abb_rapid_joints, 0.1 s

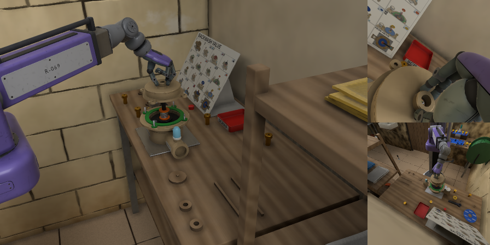R joints -20 94 37 -24 -66 44, 645 154 236, 0 1 -100, 94 -34 0, 23, tips 14 27 122, 23 65 123, 5 65 122, -8 29 64, -17 31 56. Torso joints 702. Base. Camera 89 -831 694, 48 73 -49, 83 -56 -4
MoveAbsJ [-19.9,94.0,36.7,-24.5,-66.0,44.1], vmax, fine, tool0;
g_MoveTo 22.7;
Set_thumb [14.2,27.2,121.7];
Set_index [23.1,65.3,122.9];
Set_middle [4.6,64.5,122.4];
Set_ring [-8.0,28.6,63.6];
Set_little [-17.1,31.2,56.2];
Set_torso [701.5];
Set_base [0.0,0.0,0.0];

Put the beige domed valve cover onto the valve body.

MoveAbsJ [-20.0,91.5,33.8,-25.0,-63.6,46.9], vmax, fine, tool0;
g_MoveTo 7.8;
Set_thumb [19.1,62.0,105.3];
Set_index [20.7,44.7,116.0];
Set_middle [5.0,47.0,114.5];
Set_ring [-8.6,29.0,62.2];
Set_little [-16.1,31.2,56.8];
Set_base [0.0,0.1,0.0];
